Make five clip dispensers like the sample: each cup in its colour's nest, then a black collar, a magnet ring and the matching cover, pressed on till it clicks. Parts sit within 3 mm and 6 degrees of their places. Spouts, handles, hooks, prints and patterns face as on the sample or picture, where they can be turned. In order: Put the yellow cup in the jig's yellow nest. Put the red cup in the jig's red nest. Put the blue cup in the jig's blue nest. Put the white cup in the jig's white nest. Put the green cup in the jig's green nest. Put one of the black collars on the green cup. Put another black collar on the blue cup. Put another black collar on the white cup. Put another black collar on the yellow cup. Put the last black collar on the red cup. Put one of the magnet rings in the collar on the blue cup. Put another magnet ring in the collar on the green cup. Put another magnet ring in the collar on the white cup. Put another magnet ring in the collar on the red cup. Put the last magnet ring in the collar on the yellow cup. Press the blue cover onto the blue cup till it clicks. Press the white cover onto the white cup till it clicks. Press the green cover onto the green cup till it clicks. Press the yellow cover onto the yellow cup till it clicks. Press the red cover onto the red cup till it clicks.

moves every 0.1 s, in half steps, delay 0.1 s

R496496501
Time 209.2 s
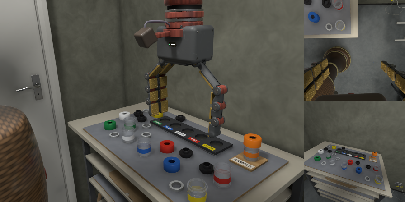C518 R511548364499600500563501422132e433409372

B503502500
B510509500
B519517500
B528525500
B533530500
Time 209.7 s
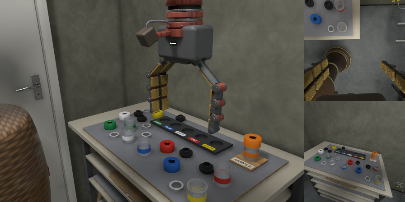C518 R512548369499600501563501422132e434409377

B535532500
B533530500
B529525500
B520518500
R496496491 B510509500
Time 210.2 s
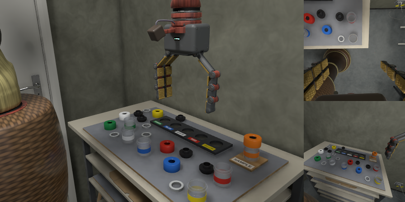C518 R515548393499600500563501422132e437409399

hold
hold
hold
hold
hold
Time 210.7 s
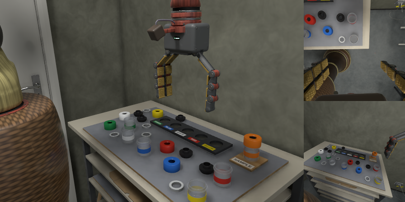C518 R515548392499600501563501422132e438409402

hold
R496496501
hold
hold
hold
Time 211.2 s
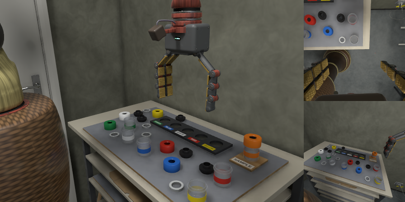C518 R516548393499600500563501422132e438409402

R501514504
R504534507500500500460
R509560511500500500460
R513574512501500498460
R513588514
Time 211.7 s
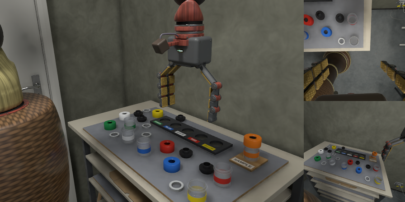C518 R517557395498600500562501422130e443412402

R515590515501500498460
R515592515499500498460
R513592514499500498460
R515590515
R515588515
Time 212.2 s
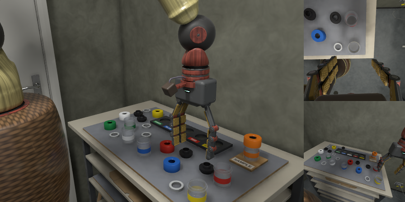C518 R522581398499600500562501422089e459425402

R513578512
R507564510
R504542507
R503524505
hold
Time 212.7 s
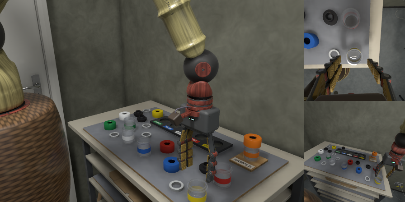C518 R525598401499600500562500422072e470438403

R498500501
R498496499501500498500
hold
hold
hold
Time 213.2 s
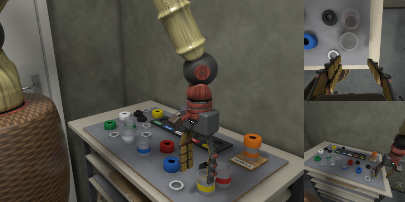C518 R525599401500600500562500422072e471439403

R508500517
R520502533
R532506549
R535508552
R530506542
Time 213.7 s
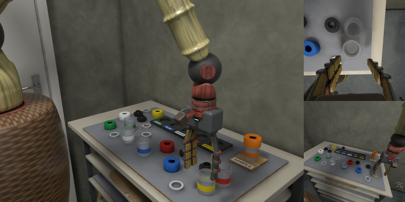C518 R530601408499600500562500422072e473441407

R518500526
R505496510
hold
hold
R498498501
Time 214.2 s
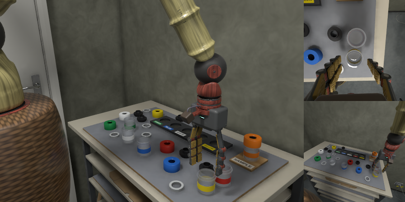C518 R534601413500600500562500422072e475444410

hold
hold
hold
R494492500
hold
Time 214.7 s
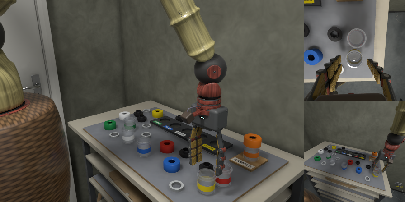C518 R534602413500600500562500422072e475444411

hold
hold
hold
R500516500
R502532501
R500540500
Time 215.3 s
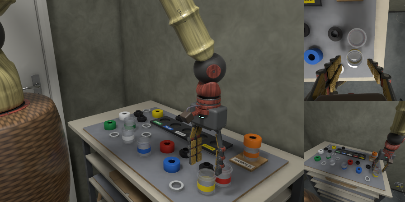C518 R534602413500600500562500422072e476444411

R500530500501500498480
R496522499
R496510499
R498502499
hold
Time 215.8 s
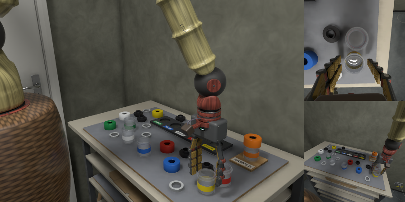C518 R534610413500600500562500422072e479450410

hold
R498496501
hold
hold
R498496499500500500496
hold
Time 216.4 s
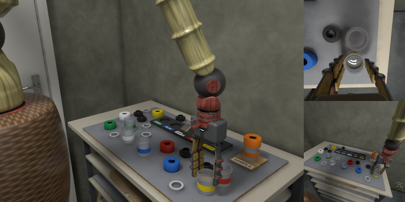C518 R534611413500600500562500422055e479451411

hold
R496476501
R496450501
R498418501
R496400501
